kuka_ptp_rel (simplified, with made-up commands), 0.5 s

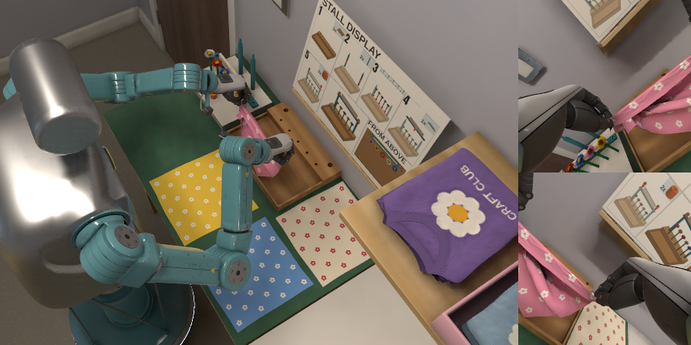R joints 47 17 -39 112 8 -95 42, 552 -111 223, 19 0 -98, 98 1 19, 0, tips 13 43 124, 22 48 125, 4 43 123. L joints 48 19 -41 113 9 -95 44, 550 115 223, 19 0 -98, -98 -1 -19, 0, tips 17 -48 124, 22 -62 125, 4 -53 126. Torso joints 314. Base. Camera 101 -702 1399, 28 43 -86, 85 -52 2

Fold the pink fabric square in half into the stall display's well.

R: PTP_REL {A1 1.21, A2 0.32, A3 0.29, A4 6.93, A5 -2.26, A6 -3.63, A7 0.35}
L: PTP_REL {A1 1.52, A2 0.27, A3 0.26, A4 6.76, A5 -2.20, A6 -3.97, A7 0.32}
L: GRIP(0.4)
